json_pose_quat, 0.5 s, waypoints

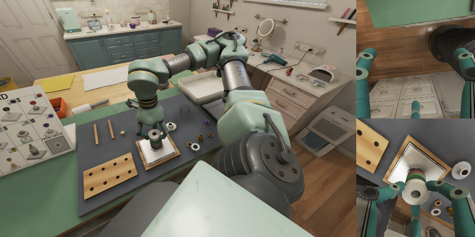R 358 -262 133, 0 0 -100, -31 -95 0, 43, tips 0 -29 146, 26 14 146, -25 15 146. L 367 355 261, 0 0 -100, 0 -100 0, 142, tips 0 82 147, 71 -41 147, -71 -41 147. Base. Head -51 45. Camera 76 -63 551, 44 -55 -71, -77 -63 0
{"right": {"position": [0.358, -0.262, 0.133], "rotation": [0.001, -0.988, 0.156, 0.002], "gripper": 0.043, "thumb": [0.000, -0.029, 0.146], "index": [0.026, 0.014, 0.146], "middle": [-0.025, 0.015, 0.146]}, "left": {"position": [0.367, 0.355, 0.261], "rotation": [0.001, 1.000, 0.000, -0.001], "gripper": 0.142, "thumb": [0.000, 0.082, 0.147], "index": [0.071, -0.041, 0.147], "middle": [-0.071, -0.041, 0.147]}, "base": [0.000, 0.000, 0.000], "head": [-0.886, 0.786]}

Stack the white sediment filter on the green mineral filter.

{"right": {"position": [0.357, -0.262, 0.115], "rotation": [0.001, -0.988, 0.152, 0.002], "gripper": 0.028, "thumb": [0.000, -0.019, 0.143], "index": [0.013, 0.006, 0.141], "middle": [-0.014, 0.008, 0.142]}, "left": {"rotation": [0.001, 1.000, 0.000, 0.000]}, "base": [0.000, 0.000, -0.001]}
